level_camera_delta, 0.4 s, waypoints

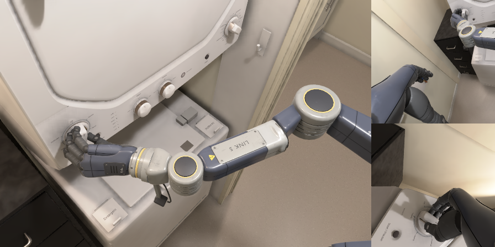R -184 551 334, -60 21 77, -80 -17 -58, 15, tips 16 30 124, 19 61 126, 5 61 125, -13 59 122, -28 56 110. L 212 420 62, 0 100 0, 100 0 3, 96, tips 15 12 123, 21 -106 124, 4 -106 125, -13 -107 122, -28 -104 102. Camera 1913, 5 82 57, 100 -6 0

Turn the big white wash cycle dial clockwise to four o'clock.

R500501501438501556486t503533485i501480492m500490496r500495498l500500500 L500500501500500500500
